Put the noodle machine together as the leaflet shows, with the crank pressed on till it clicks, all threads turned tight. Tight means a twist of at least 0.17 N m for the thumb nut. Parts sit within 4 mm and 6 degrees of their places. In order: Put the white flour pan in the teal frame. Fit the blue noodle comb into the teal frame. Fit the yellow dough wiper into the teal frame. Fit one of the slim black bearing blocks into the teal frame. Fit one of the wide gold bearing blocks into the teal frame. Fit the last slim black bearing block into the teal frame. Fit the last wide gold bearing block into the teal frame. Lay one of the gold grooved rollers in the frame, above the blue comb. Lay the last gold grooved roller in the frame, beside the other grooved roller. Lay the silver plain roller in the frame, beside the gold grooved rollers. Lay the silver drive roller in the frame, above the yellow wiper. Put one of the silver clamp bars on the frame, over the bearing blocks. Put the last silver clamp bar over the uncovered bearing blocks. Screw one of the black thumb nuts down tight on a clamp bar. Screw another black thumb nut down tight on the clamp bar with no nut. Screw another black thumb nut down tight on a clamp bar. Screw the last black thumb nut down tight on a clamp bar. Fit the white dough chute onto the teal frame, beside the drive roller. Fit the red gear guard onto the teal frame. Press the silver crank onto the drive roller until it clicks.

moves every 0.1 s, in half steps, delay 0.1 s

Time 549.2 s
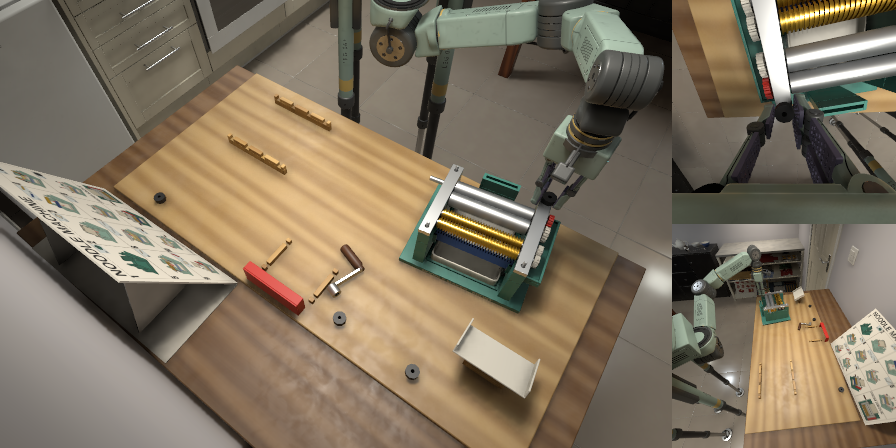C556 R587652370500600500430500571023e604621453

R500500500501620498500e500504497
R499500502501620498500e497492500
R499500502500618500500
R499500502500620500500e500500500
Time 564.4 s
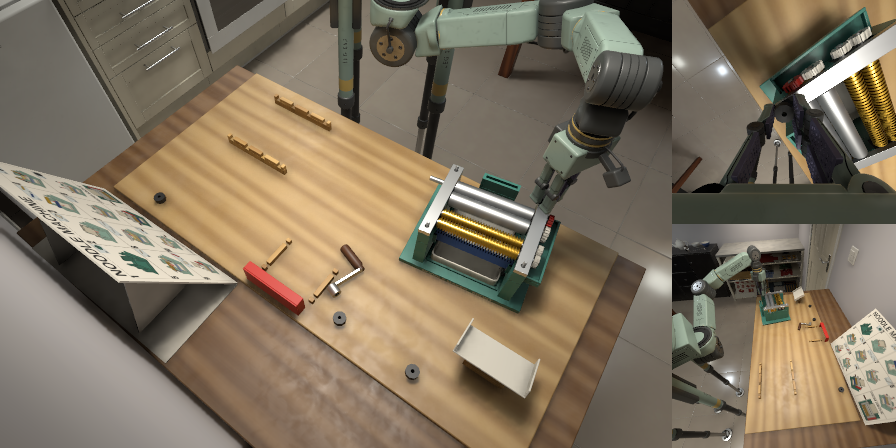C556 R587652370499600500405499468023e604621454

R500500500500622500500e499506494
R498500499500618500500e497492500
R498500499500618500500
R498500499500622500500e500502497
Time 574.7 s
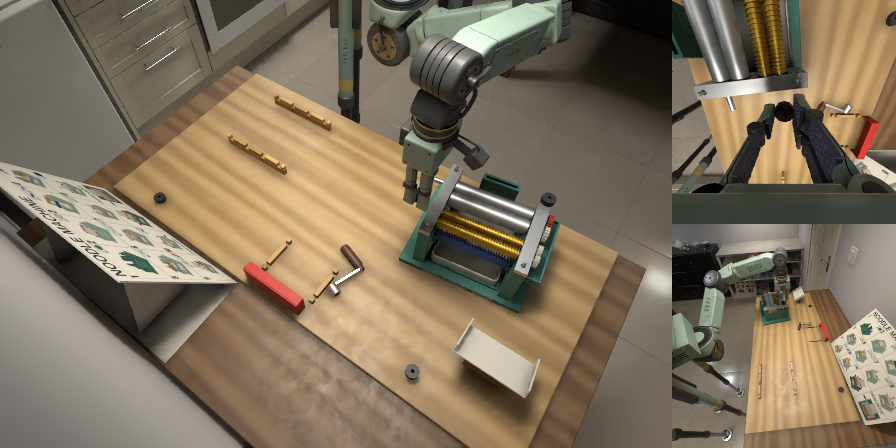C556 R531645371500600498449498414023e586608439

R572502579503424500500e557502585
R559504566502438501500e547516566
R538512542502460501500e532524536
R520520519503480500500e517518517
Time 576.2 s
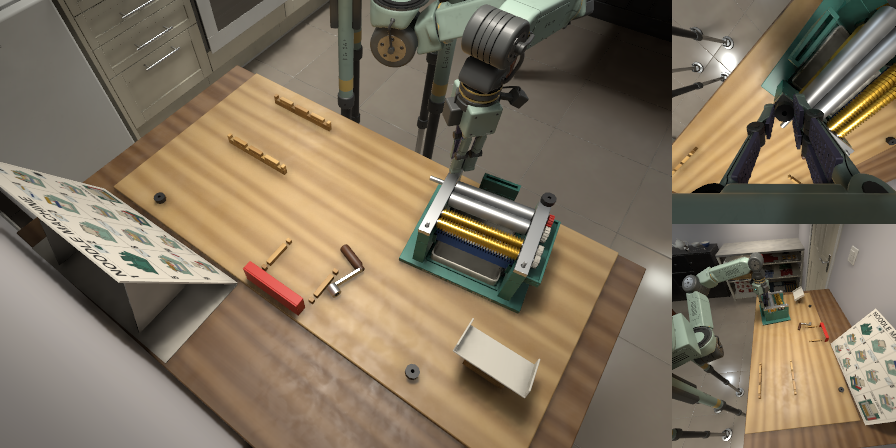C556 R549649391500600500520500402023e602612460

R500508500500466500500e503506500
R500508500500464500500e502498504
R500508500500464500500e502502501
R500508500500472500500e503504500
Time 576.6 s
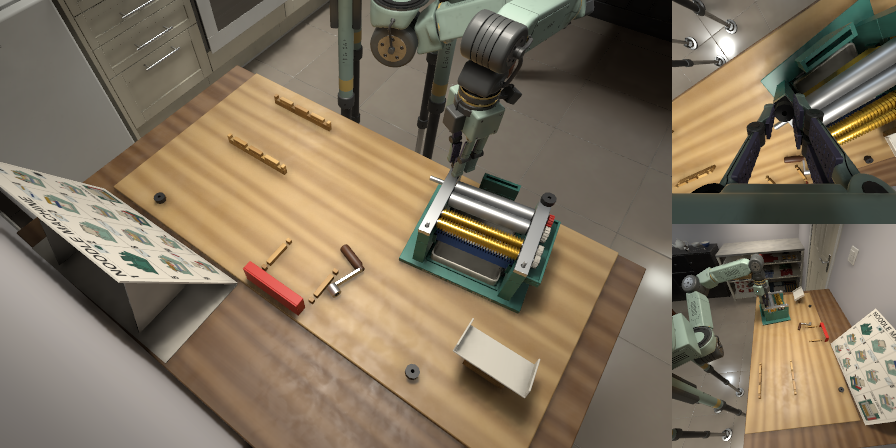C556 R549650391500600500544500410023e602612460

R500506500500484500500e502502501
R500504500
hold
hold
R500504500500546500500
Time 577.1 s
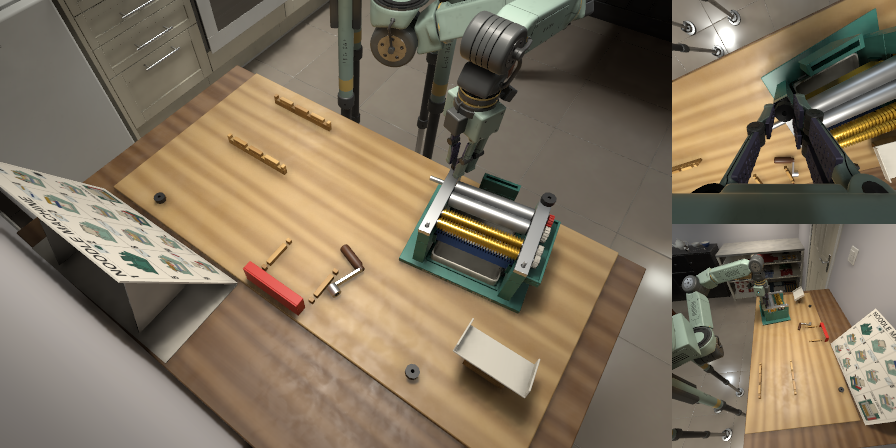C556 R549651391500600500553500415023e603613460

R500504500500592500500
R500504500500610500500
R500504500500614500500e506524487
R500504500500614500500e501504498
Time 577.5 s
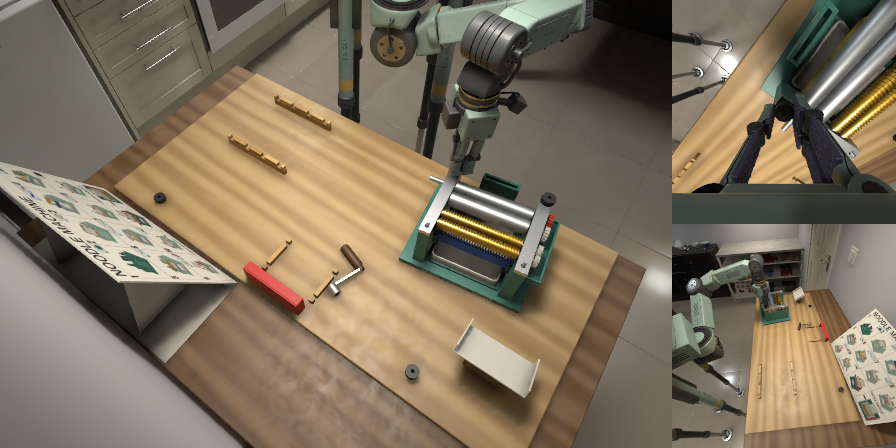C556 R549651391500600500503500400023e604619457

R500504500500614500500e501504498
R500504500500614500500e500500500
R500504500500614500500e500502500
R500504500500616500500e500502500
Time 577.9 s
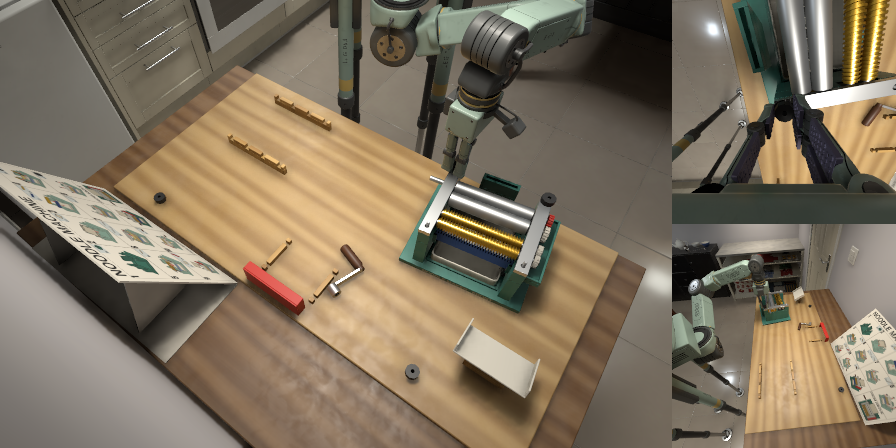C556 R549651391500600500435500424023e604619456

R500504500500614500500e500498503
R500504500500612500500e500502497
R500504500501616498500e498498499
R500504500501614498500e500502497
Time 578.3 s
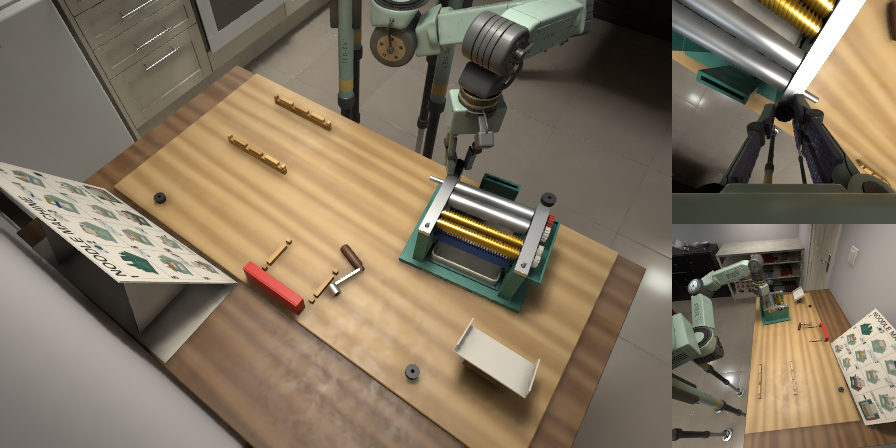C556 R550651391499600500400499508023e604619456

R500504500500614500500e500502497
R500504500500612500500e500500500
R500504500501614498500e500502497
R500502500501616498500e499496502
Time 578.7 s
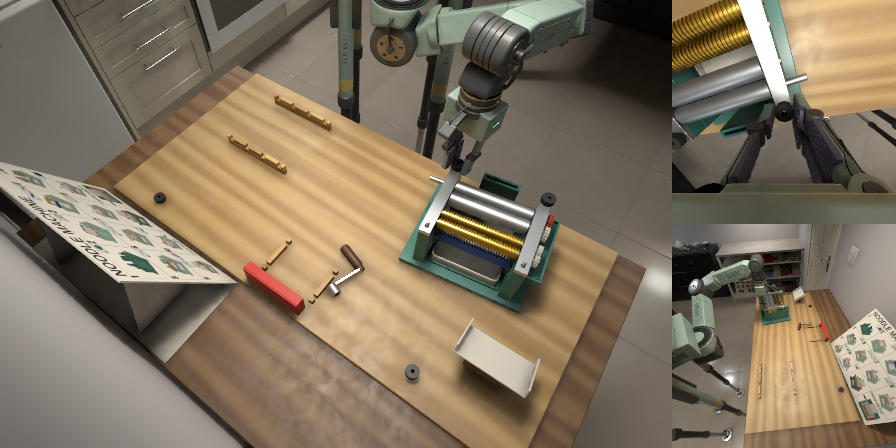C556 R550651390500600500439500579023e604619456

R500502500500614500500e500500500
R500502500500612500500e500502500
R500502500500614500500e499496502
R500502500500614500500e501504498
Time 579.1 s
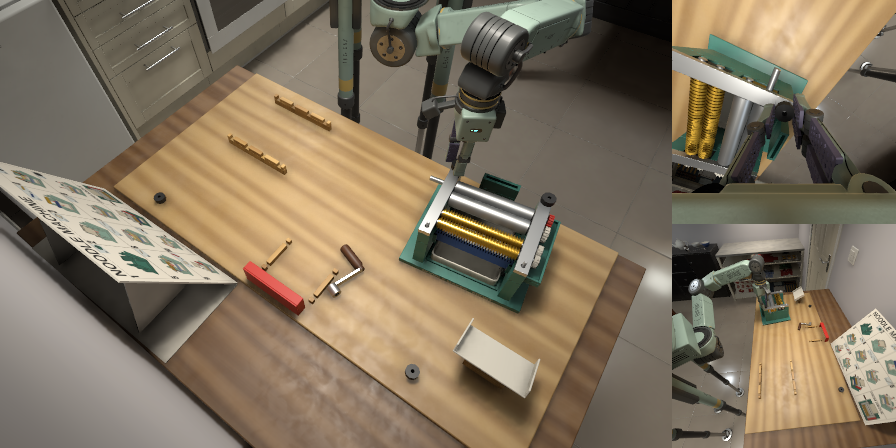C556 R549651390500600500519500598023e604619456

R500502500500612500500e500500500
R500502500500610500500e500500500
R500502500500612500500e502500501
R500502500500612500500e503508497
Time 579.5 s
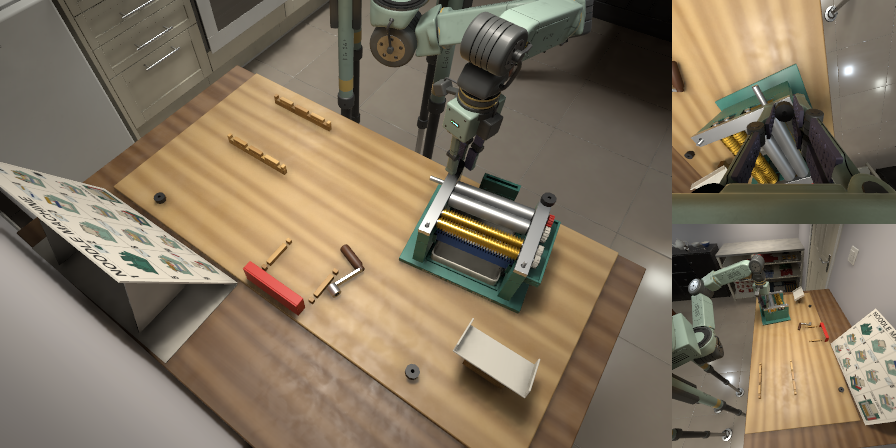C556 R549651390500600500586500552023e604619456

R500502500500614500500e501506498
R500502500500612500500
R500502500500604500500e505536481
R500502500500564500500
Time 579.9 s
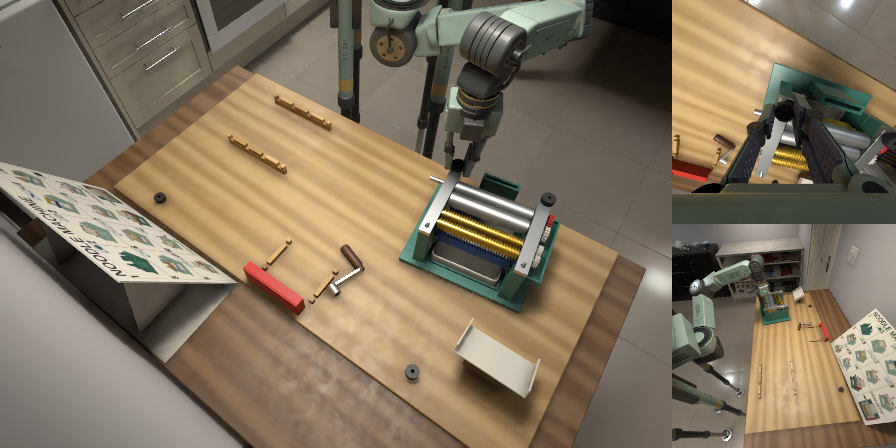C556 R549651390500600500598500480023e604622455

R500502500500524500500
hold
hold
R500502500500448500510
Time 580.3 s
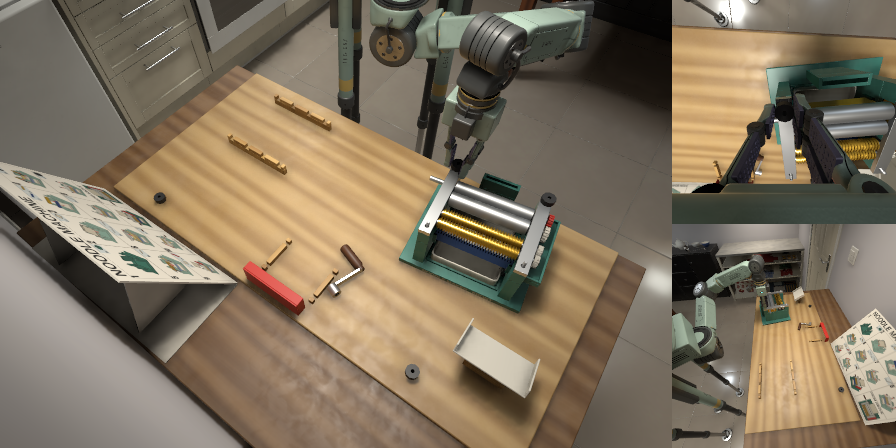C556 R549651391500600500583500444023e605625453

R500502500500398500507e495458525
R500502500500380500500
R500500500500382500500e489446530
R501500498500380500500e492466519
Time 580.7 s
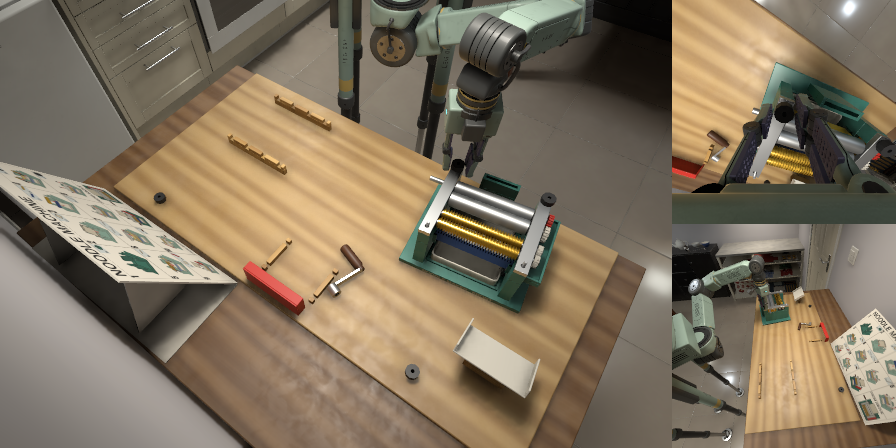C556 R549652391500600500599500488030e604618457

R501498498500382500500e497488507
R500500500499380502500e500498503
R502500501498378499500e500498503
R502500501500382500500e500498503
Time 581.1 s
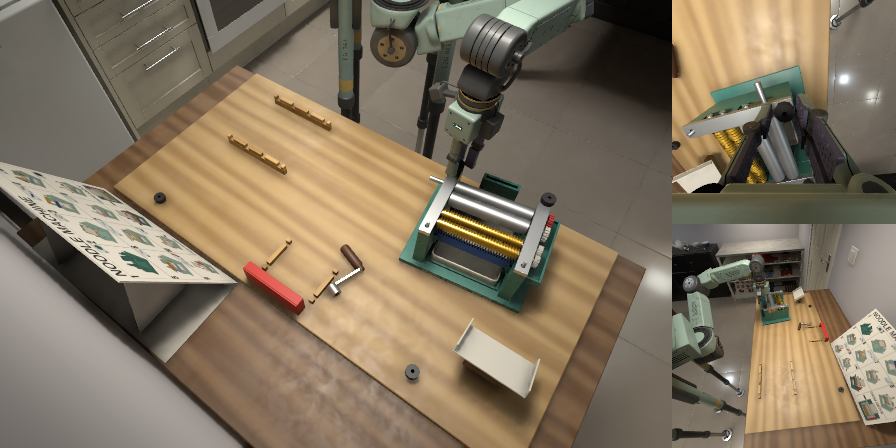C556 R549651390500600500571500571030e603613460

R500500500500382500500e500500500
R500500500500380500500e501504498
R500500500500380500500e502502501
R500500500500380500500e500498503
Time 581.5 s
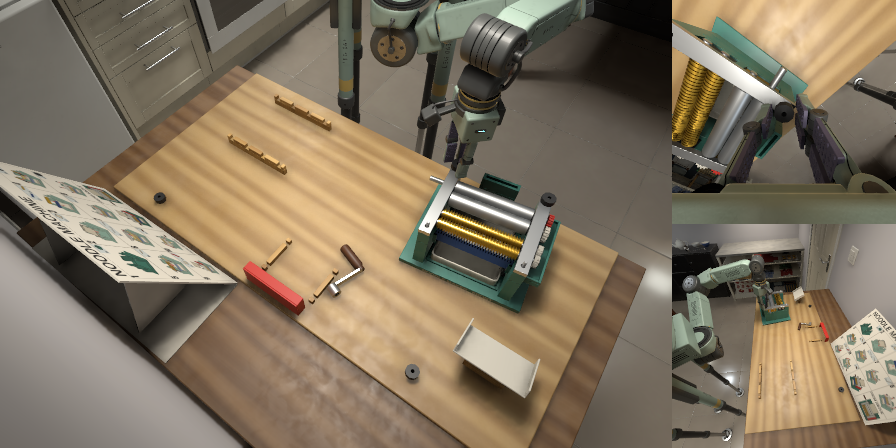C556 R549652391500600501478499598030e603613460

R500500500500380500500e503506500
R500500500498382499500e504508498
R500500500498382499500e502500501
R499500502500380500500e502502501
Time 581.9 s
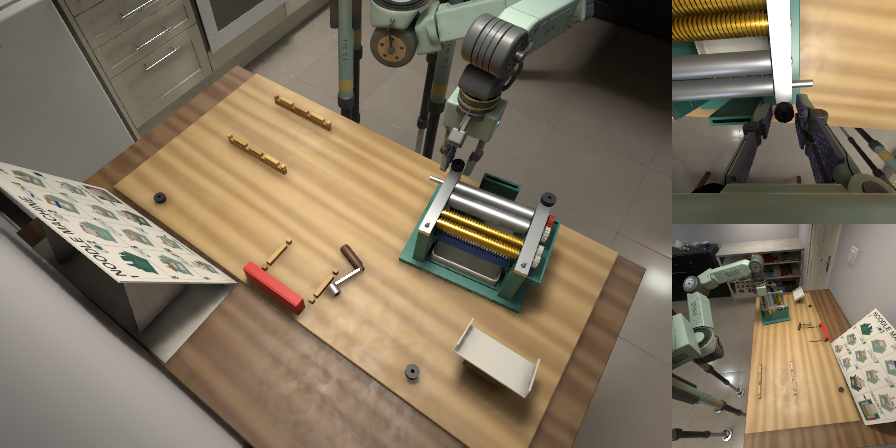C556 R550652391500600500415499553030e603614459

R499500502500380500500e499496504
R500500500500378500500e499494504
R500500500500380500500e502502501
R500500500499382502500e503504500
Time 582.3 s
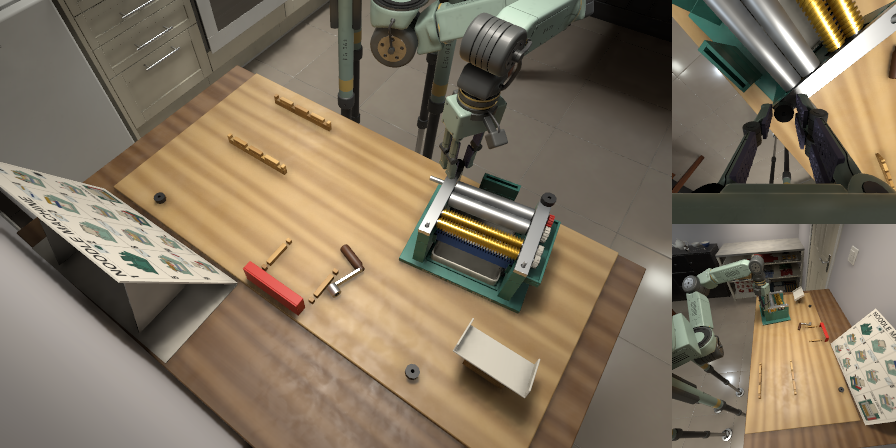C556 R549651391500600500410500456030e603613460

R500500500500382500500e500498503
R500500500500380500500e500500500
R500500500500396500485e501506496
R500500500500480500500
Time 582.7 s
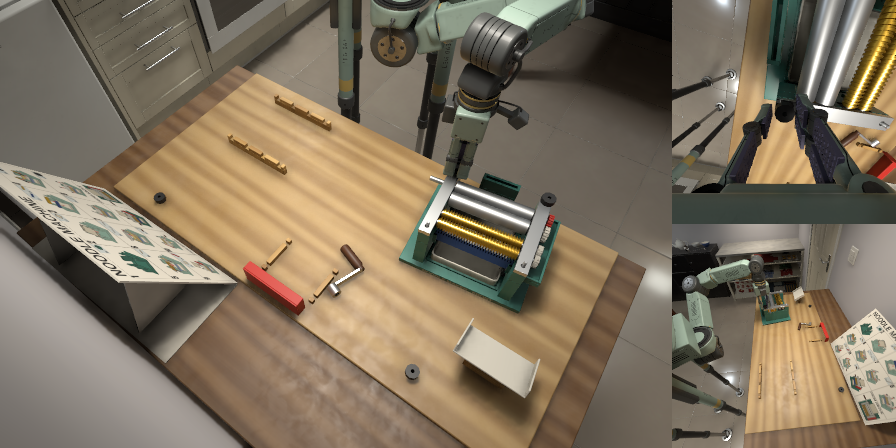C556 R549652391500600500478500402030e603613460

R500500500500570500500e510542478
R500500500500612500500e508534481
R500500500500620500500e503520487
R500500500500622500500e500504497
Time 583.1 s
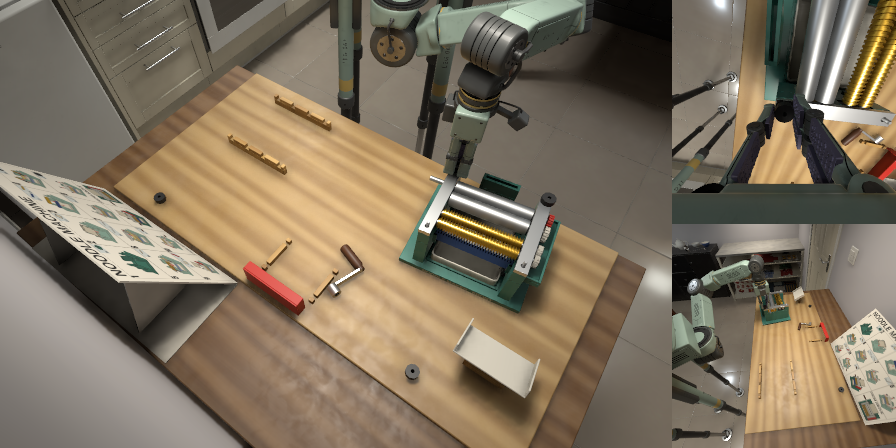C556 R550651391500600500453500412023e604619457

R500500500500620500500e499496502
R500500500500618500500e500504497
R500500500500620500500e500500500
R500500500500618500500e499496502
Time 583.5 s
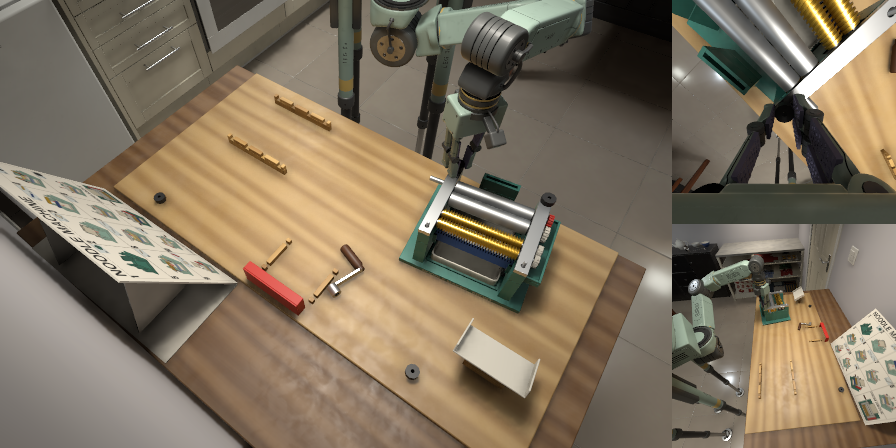C556 R550651391500600500401500483023e604620456

R500500500500618500500e500500497
R500500500501618498500e500500497
R500500500501620498500e498498499
R500500500500622500500e498500499
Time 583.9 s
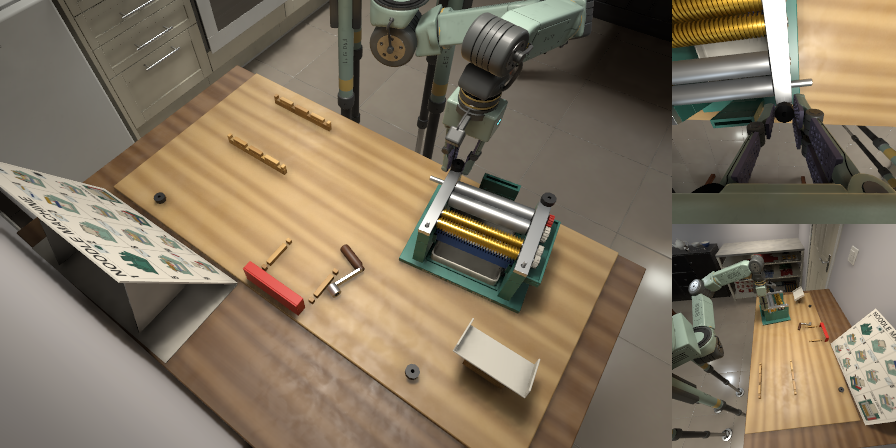C556 R550651390500600500424500565023e604620456

R500500500500620500500e500498503
R500500500500620500500e498498499
R500500500500620500500e500500500
R500500500500620500500e498500499
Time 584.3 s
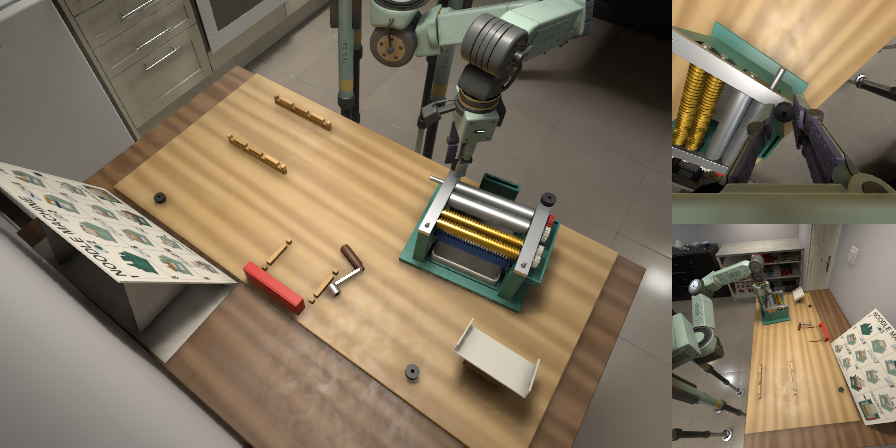C556 R549652390500600500505500600023e604620456

R500500500500622500500e500502497
R500500500500620500500e499496502
R500500500498620499500e500500500
R500500500500620500500e501504498
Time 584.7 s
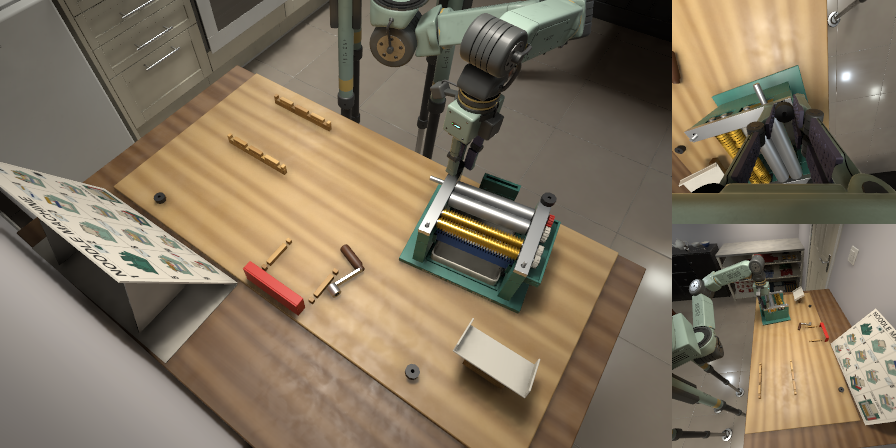C556 R549652390500600500574500567023e604619456

R500500500500622500500e501502498
R500500500500620500500e503508497
R500500500500610500500
R500500500500572500500
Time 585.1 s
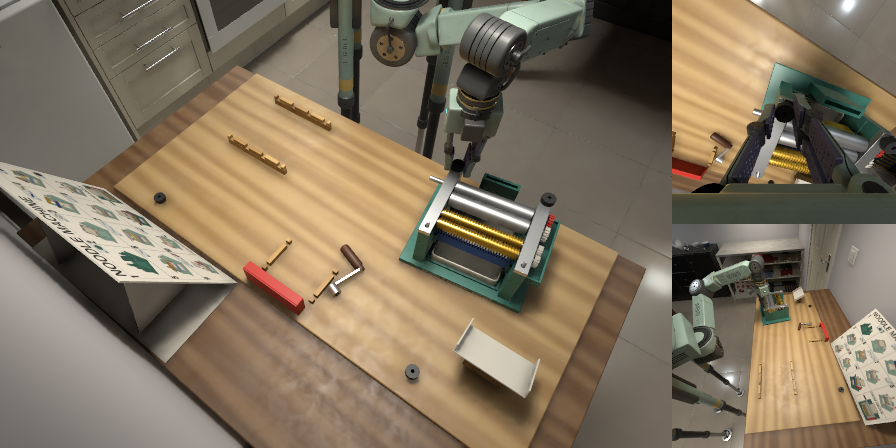C556 R549652391500600500599500484023e604621455

hold
hold
R500500500500500500500
R500500500500492500510
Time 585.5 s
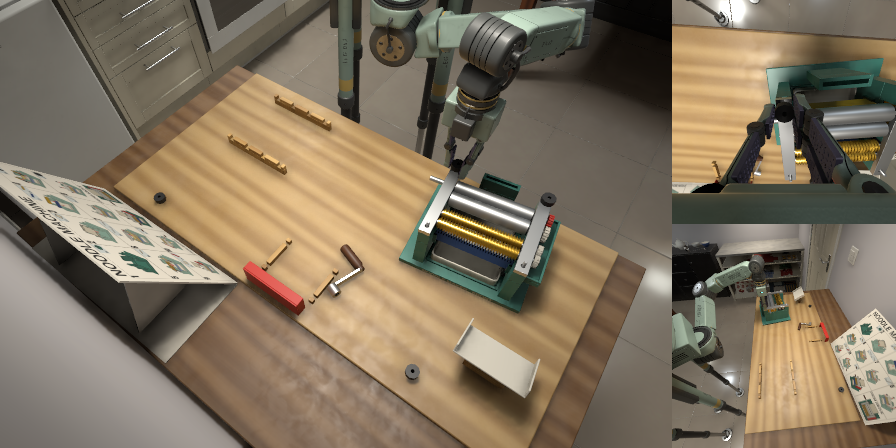C556 R549652391500600500583500444023e605624453

R500500500500450500507e497476516
R500500500500406500500
R501500498498384499500
R501500498500380500500
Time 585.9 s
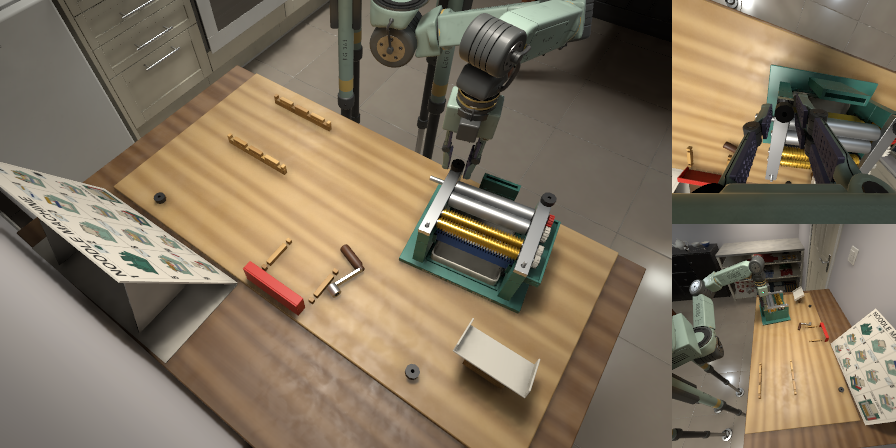C556 R549652391500600500594500467030e604619456

R500500500499378502500e493470518
R500500500499380502500e499492504
R500500500500382500500e499496502
R500500500500382500500e500500500
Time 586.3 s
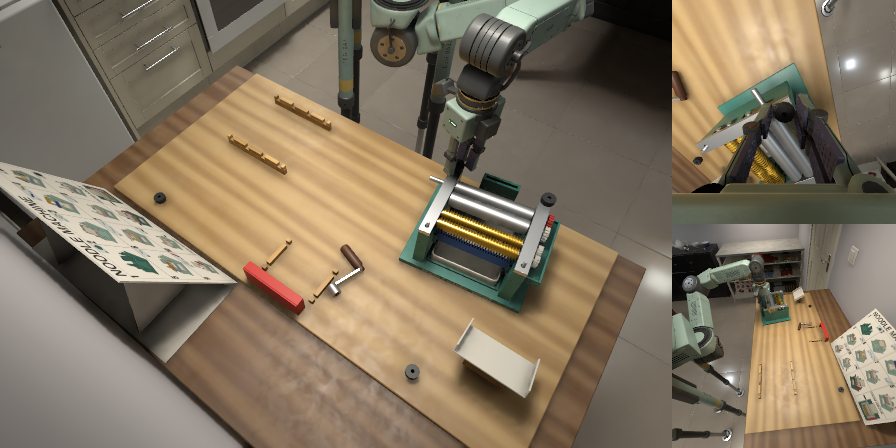C556 R549652390500600500578500563030e603613460

R502498501500382500500e503508497
R502500501500380500500e501504498
R500500500500382500500e499498502
R500500500500380500500e500498503
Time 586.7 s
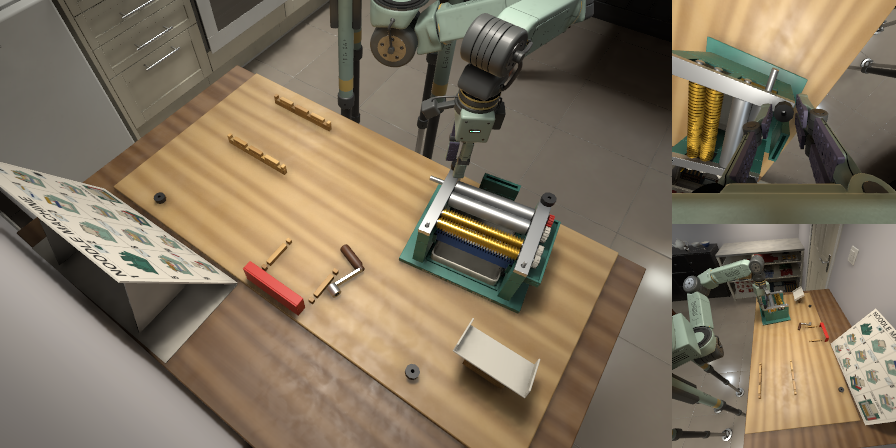C556 R550652391500600500501500600030e603613459

R500500500500382500500e500496503
R500500500500378500500e502500501
R500500500498378499500e503506500
R500500500498380499500e502502501
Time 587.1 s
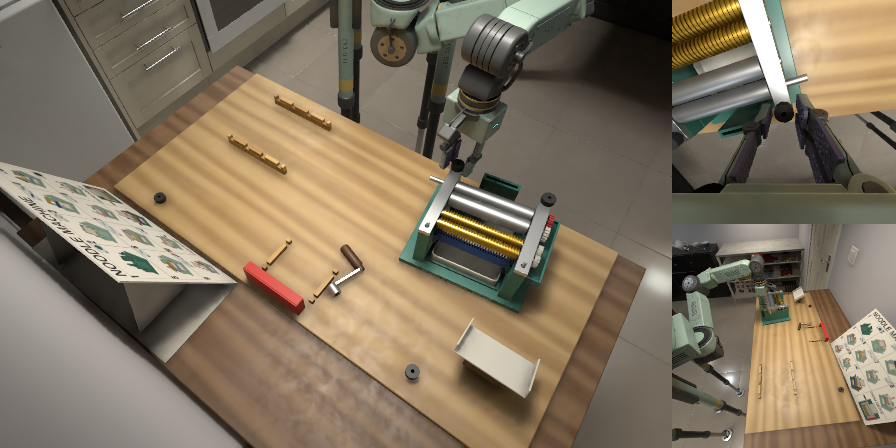C556 R550652391500600501422499562030e603613460

R499500502500380500500e500498503
R499500502500382500500e501504498
R500500500500380500500e501504498
R500500500500382500500e500498503
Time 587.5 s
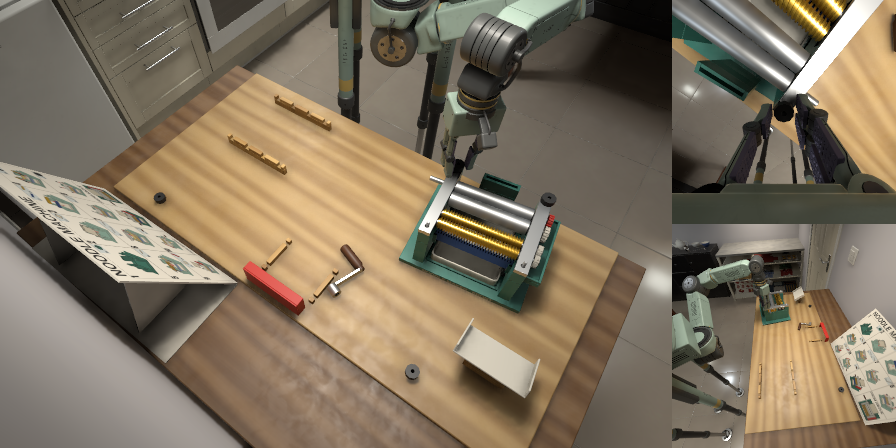C556 R549652391500600500401500488030e603613460

R500500500500380500500e502502501
R500500500500380500500e503506497
R500500500500378500500e500496503
R500500500500398500485e501504498
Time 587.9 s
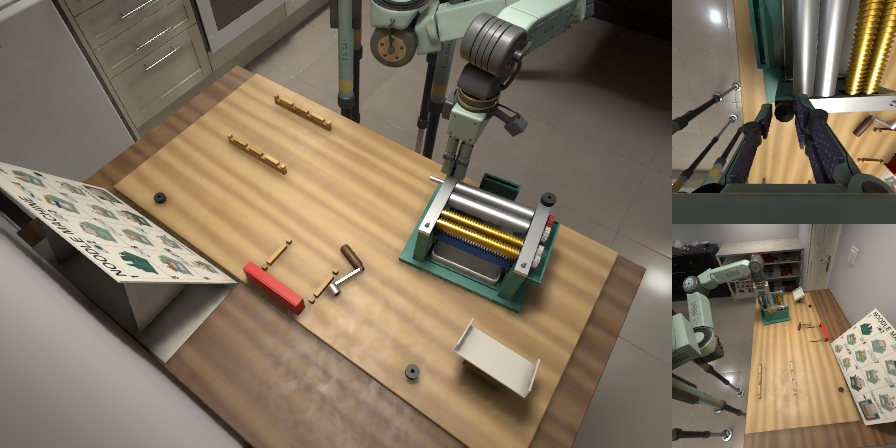C556 R549652391500600500457500409030e603614460

R500500500500480500500e507530485
R500500500500570500500
R501500498500610500500e506524487
R500500500500618500500e502510494
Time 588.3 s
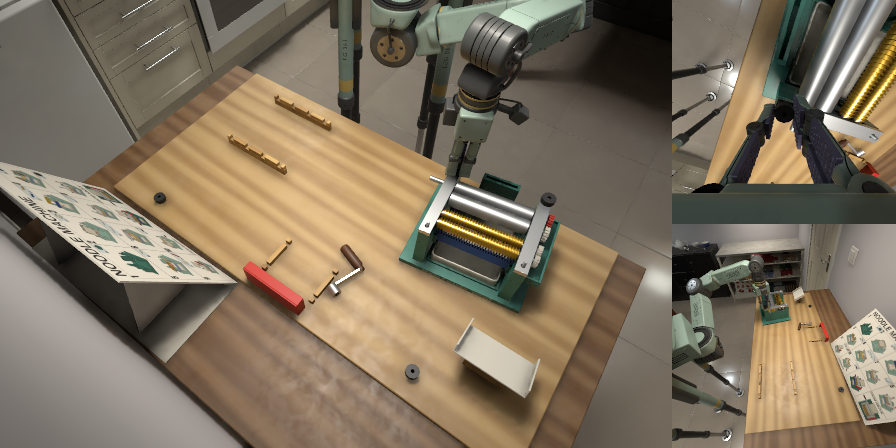C556 R550652391500600500473500404023e604619457

R500500500500622500500e501506496
R500500500500622500500e499496502
R500500500500620500500e501504498
R500500500500620500500e500502497
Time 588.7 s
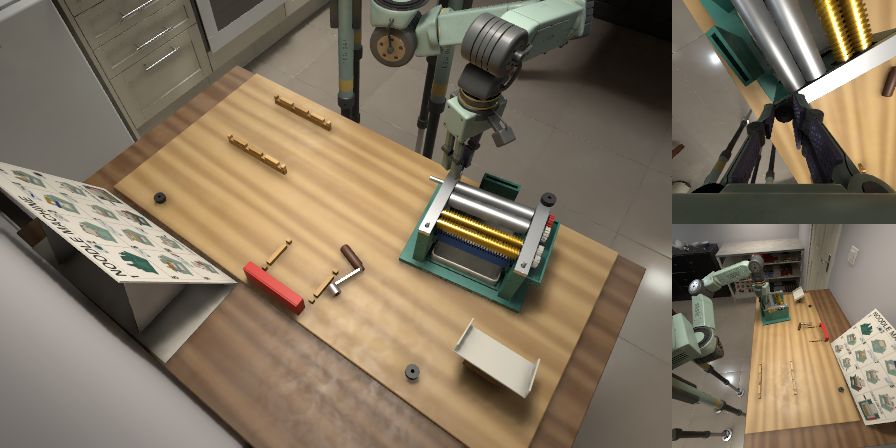C556 R550652391500600500408500461023e604619456

R500500500500620500500e497492503
R500500500500620500500e499496502
R500500500501622498500e498498499
R500500500501620498490e498498499
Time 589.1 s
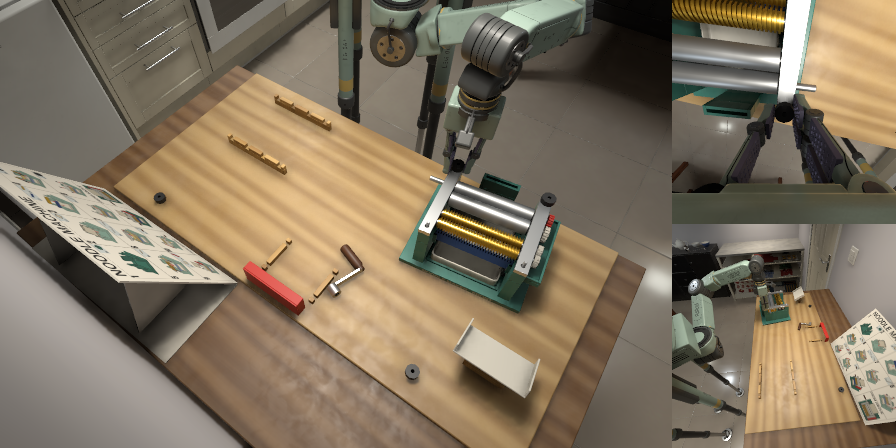C556 R550652390500600500412500548023e604620456

R500500500500620500500e500502497
R500500500500620500500e500498500
R500500500500620500500e500498500
R500500500500620500500e500502497
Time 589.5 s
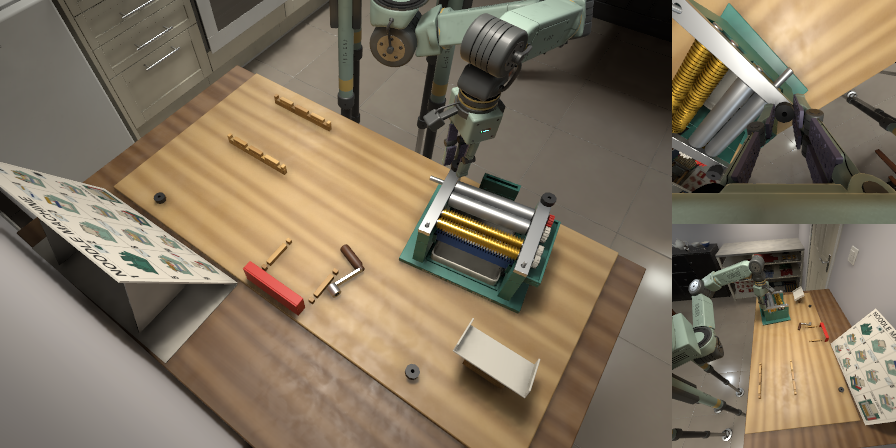C556 R549652390500600500483500599023e604619456

R500500500501618498500e499496502
R500500500501618498500e498500499
R500500500500622500500e500504497
R500500500500622500500e500500500
